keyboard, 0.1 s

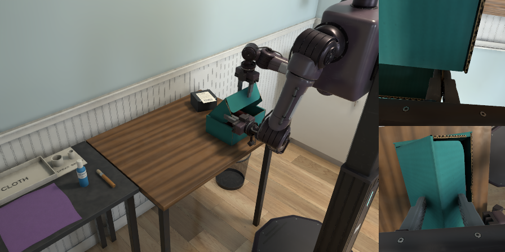R 270 752 1432, -3 100 3, 66 4 -75, 50. L 180 820 1321, -71 -2 71, -71 4 -71, 3. Base. Camera 1720, 0 55 83, 100 0 0

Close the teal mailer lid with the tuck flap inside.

R> x1 L> d1 z30
